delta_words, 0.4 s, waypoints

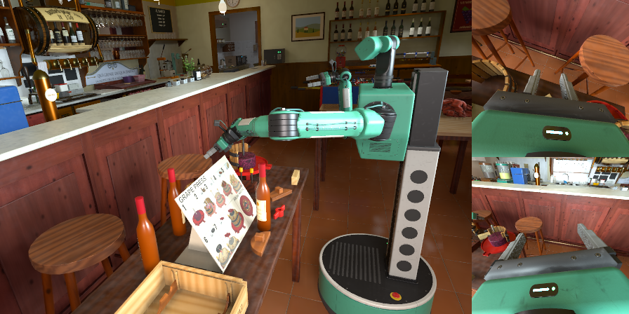R 435 229 1871, -98 15 16, 13 -21 97, 110. L -162 477 1347, -78 62 14, 17 0 98, 42. Base. Camera 665, -2 35 94, 100 6 0

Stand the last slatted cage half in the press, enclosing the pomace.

R right 0 tipaway 0 L left 21 down 11 near 49 ccw 25 tipright 2 B500500500
